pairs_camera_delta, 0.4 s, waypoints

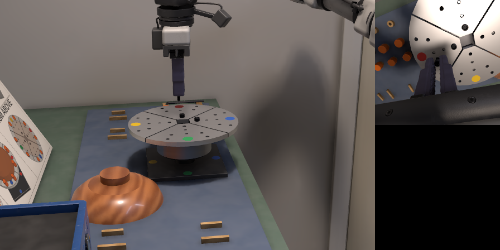R -16 -69 1064, 3 94 35, -2 35 -94, 9. Camera 446, -3 -94 -35

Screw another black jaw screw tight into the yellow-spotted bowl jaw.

position x=-16 y=+26 z=-49 rotation rx=-1.2 ry=-27.6 rz=-10.0 grip=-9
